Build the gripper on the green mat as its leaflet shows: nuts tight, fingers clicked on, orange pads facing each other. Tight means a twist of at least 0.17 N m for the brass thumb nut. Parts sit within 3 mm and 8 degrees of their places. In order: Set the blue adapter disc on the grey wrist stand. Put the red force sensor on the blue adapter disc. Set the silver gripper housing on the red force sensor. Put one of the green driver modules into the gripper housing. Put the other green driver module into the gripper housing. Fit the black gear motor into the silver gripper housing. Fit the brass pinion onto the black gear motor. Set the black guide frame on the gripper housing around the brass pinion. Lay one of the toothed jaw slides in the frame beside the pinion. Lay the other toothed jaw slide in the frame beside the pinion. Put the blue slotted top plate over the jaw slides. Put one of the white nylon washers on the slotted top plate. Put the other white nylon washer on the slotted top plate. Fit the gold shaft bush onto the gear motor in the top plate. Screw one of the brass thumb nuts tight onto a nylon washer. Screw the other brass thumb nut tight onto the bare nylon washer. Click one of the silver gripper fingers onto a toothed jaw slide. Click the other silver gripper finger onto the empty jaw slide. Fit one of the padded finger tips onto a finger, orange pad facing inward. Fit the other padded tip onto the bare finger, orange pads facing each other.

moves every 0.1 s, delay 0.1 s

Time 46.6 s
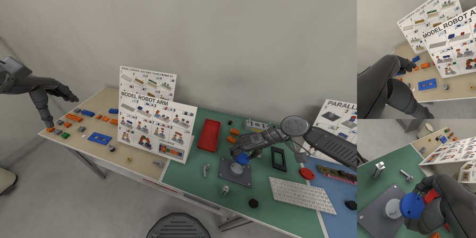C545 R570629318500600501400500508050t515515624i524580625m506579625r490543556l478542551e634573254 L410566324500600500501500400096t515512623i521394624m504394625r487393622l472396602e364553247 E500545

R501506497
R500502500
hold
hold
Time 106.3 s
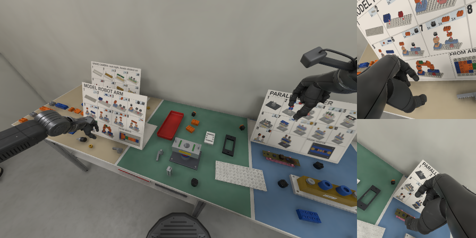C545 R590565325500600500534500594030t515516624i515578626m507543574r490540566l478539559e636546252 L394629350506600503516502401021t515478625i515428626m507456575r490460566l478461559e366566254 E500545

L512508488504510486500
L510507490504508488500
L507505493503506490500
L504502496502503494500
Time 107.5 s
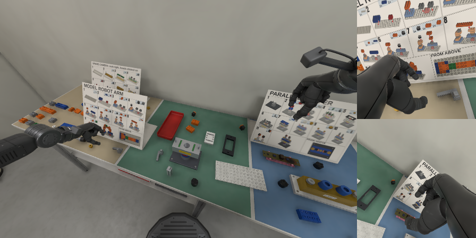C545 R590565325500600500534500594030t515516624i515578626m507543574r490540566l478539559e636546252 L400632346528596507502507400025t515481625i515425626m507456575r490460566l478461559e365564247 E500545

hold
hold
B500501500
B503509500
B507521501
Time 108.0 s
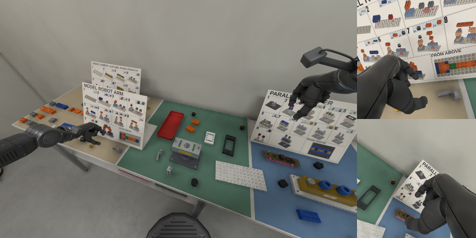C545 R590565325500600500534500594030t515516624i515578626m507543574r490540566l478539559e636546252 L400632346528596507502507400025t515481625i515425626m507456575r490460566l478461559e364564248 E500545

B511533501
L493503502 B515544501
B517552501
B518555501
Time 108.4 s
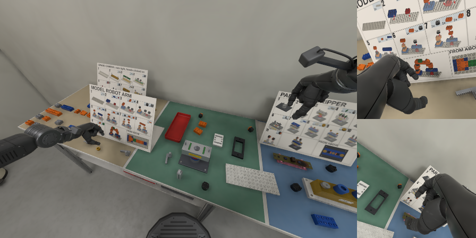C545 R589565325500600500534500594030t515516624i515578626m507543574r490540566l478539559e637545253 L399632346528596507502507400025t515481625i515425626m507456575r490460566l478461559e366564247 E500545

B518555501
B517552501
B515545502
B512535501
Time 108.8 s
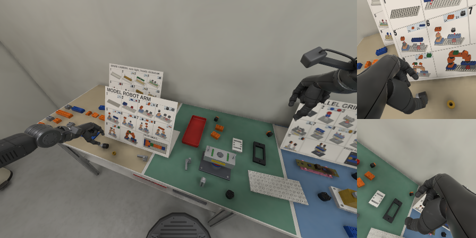C545 R590564325500600500534500594030t515516624i515578626m507543574r490540566l478539559e640546251 L401633346528596507502507400025t515481625i515425626m507456575r490460566l478461559e368564246 E500545

B508524501
B504511500
hold
hold
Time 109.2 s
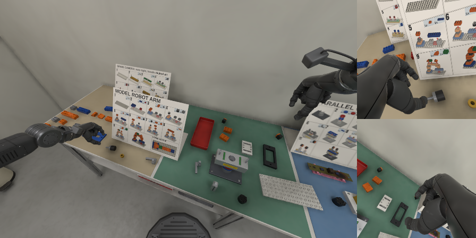C545 R591564325501600500534500594030t515516624i515578626m507543574r490540566l478539559e638546251 L402633346528596507502507400025t515481625i515425626m507456575r490460566l478461559e367564247 E500545

hold
hold
hold
hold
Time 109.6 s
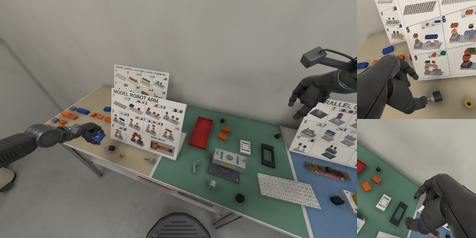C545 R590565325500600500534500594030t515516624i515578626m507543574r490540566l478539559e636546253 L400632346528596507502507400025t515481625i515425626m507456575r490460566l478461559e364564248 E500545

hold
hold
hold
L497497500500502497500
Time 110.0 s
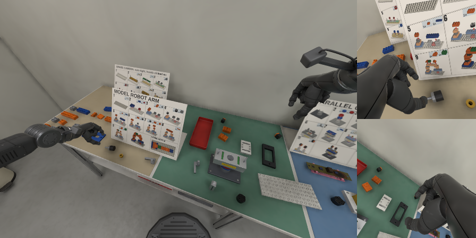C545 R590565325500600500534500594030t515516624i515578626m507543574r490540566l478539559e636546252 L400632346528596507502507400025t515481625i515425626m507456575r490460566l478461559e365564247 E500545

L494496500501505493500
L492499500502507490500
L495504500502509488500
L499511500502509487500
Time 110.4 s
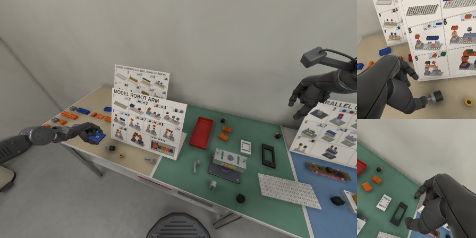C545 R590565325500600500534500594030t515516624i515578626m507543574r490540566l478539559e636546253 L399632346537593506496508400025t515481625i515425626m507456575r490460566l478461559e364564247 E500545

L503516501502509487500
L505517501502508489500
L504514501502506491500
L503507501501504495500
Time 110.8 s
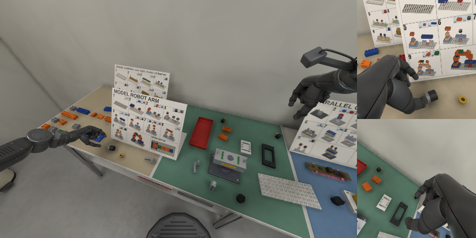C545 R590565325500600500534500594030t515516624i515578626m507543574r490540566l478539559e636546252 L400638346552585503486512402025t515481625i515425626m507456575r490460566l478461559e366570250 E500545

hold
L501499500
hold
hold
L504510499500499500500
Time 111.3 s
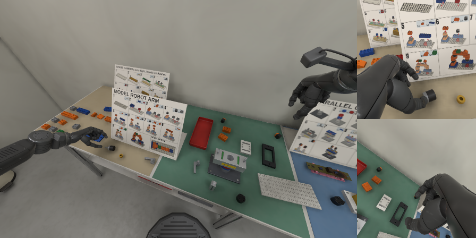C545 R590565325500600500534500594030t515516624i515578626m507543574r490540566l478539559e636546252 L400639346555583502484513402025t515481625i515425626m507456575r490460566l478461559e367573251 E500545

L509521499500498500500
L511528499
L509527499500498500500t500496500i500504500
L506522499t500493500i500506500
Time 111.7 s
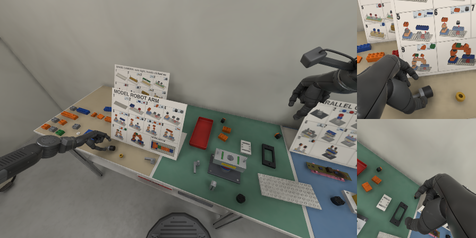C545 R590565325500600500534500594030t515516624i515578626m507543574r490540566l478539559e636546252 L403647346555583503486513402024t515481625i515425626m507456575r490460566l478461559e368576252 E500545

L503516499i500506500
L501508500t500495500i500507500
Lt500495500i500507500
Lt500498500i500507500
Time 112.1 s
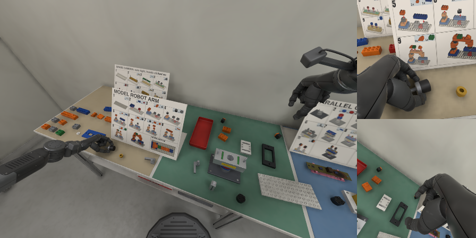C545 R590565325500600500534500594030t515516624i515578626m507543574r490540566l478539559e636546252 L404653345555583504487513402014t515474625i515433626m507456575r490460566l478461559e369581252 E500545

Lt500496499i500505499m500500499
Lt501487497i502513496m500500497r500500498l501500498
L500500500t502479493i504520492r500500497
Lt502477492i504521492m500500497l501500497
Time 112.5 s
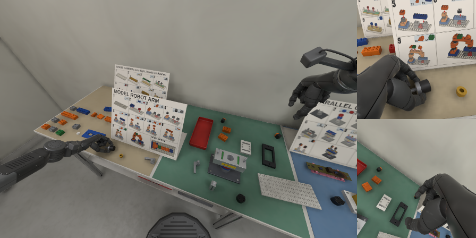C545 R590565325500600500534500594030t515516624i515578626m507543574r490540566l478539559e636546252 L404653345555583504487513402012t515473625i515436626m507456573r490460565l479461558e369581252 E500545

Lt502476492i503521492m500500497r500500497
Lm500500497r500500497l501500498
L500495500m500500497l501500498
L499489500t502477493m500500497r500500497l500500498
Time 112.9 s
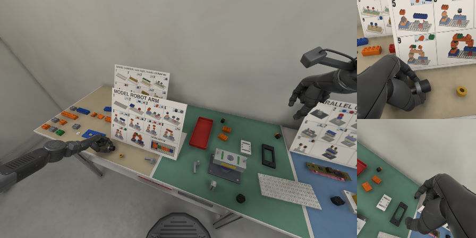C545 R590565325500600500534500594030t515516624i515578626m507543574r490540566l478539559e636546252 L404653345555583504487513402011t515473624i515436625m507456569r490460561l479461556e369581253 E500545

L498481500
L498473499501501500500m500500497r500499497l500500498e494483496
L505467498505504503500e492477494
L516463496510509506500m500500497r500499498l500499498e493479493
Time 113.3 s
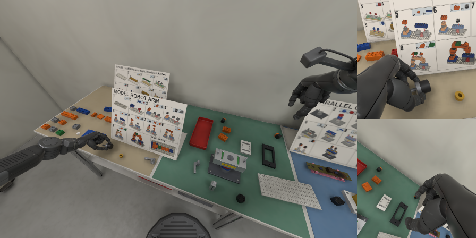C545 R590565325500600500534500594030t515516624i515578626m507543574r490540566l478539559e636546252 L404645345555584504486514402011t515473624i515436625m507456566r490459558l479461553e368577251 E500545

L528461494514513510500
L537458492519517513500
L543457491522519515500t503477493m500499499r500499499l500499499
L546456490523521516500
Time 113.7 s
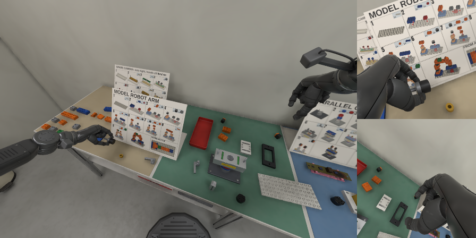C545 R590565325500600500534500594030t515516624i515578626m507543574r490540566l478539559e636546252 L415630343543589513465530411011t515473624i515436625m507456564r490459557l478460552e365569248 E500545

L548455490524522516500
L548455490524522516500
L548455490524522516500
L547456490524521516500
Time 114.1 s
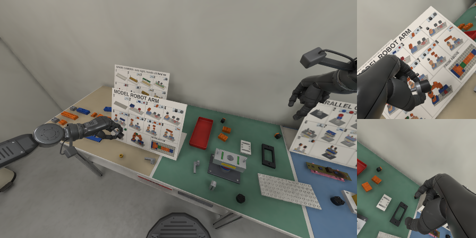C545 R590565325500600500534500594030t515516624i515578626m507543574r490540566l478539559e636546252 L433613340529590532434543439012t515473624i515436625m507455563r490458556l478459551e364564246 E500545

L547456490524521516500
L546457490524521516500
L546456490524522516500
L546457490523522516500e508506530
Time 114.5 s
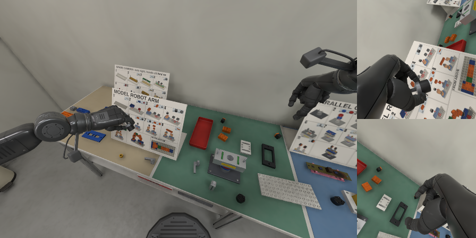C545 R590565325500600500534500594030t515516624i515578626m507543574r490540566l478539559e636546253 L451596337521582554411539476012t515473624i515436625m507455563r490458556l478459551e365564250 E500545

L546457490524522516500
L546457490524522517500
L548461489523521516500
L551469489522519514500
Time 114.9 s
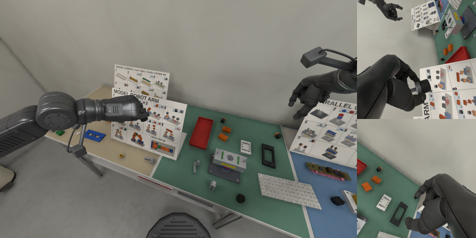C545 R590565325500600500534500594030t515516624i515578626m507543574r490540566l478539559e636546253 L469578334523566571403519514012t515473624i515436625m507455563r490458556l478459551e369567264 E500545

L554486489517515511500
L557505489510509507500
L557521489505504503500
L556530489
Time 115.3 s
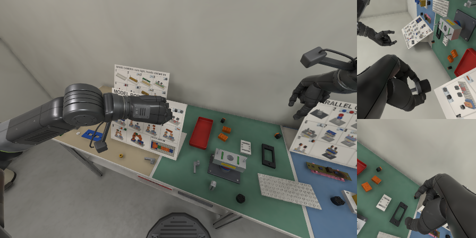C545 R590565325500600500534500594030t515516624i515578626m507543574r490540566l478539559e636546252 L491575330528555579406501533012t515473624i515436625m507455563r490458556l478459551e381570284 E500545

L555534489
L554535489
L554535489
L554535489
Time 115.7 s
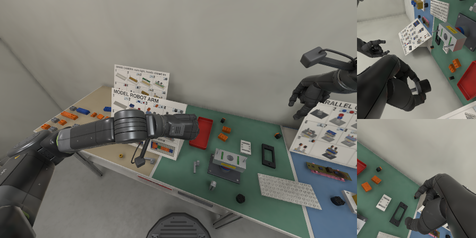C545 R590565325500600500534500594030t515516624i515578626m507543574r490540566l478539559e636546252 L513588326528554580406500534012t515473624i515436625m507455563r490458556l478459551e401582298 E500545

L555536489
L554535489
L553535489
L551534489
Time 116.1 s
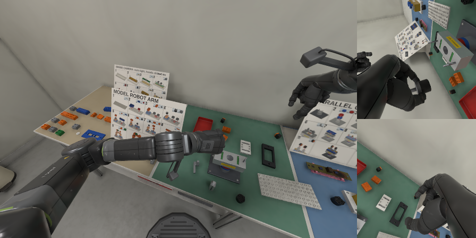C545 R590565325500600500534500594030t515516624i515578626m507543574r490540566l478539559e635546252 L535601322528554580406500533012t515473624i515436625m507455563r490458556l478459551e423596302 E500545

L547532490
L542529491
L532527493
L519527496
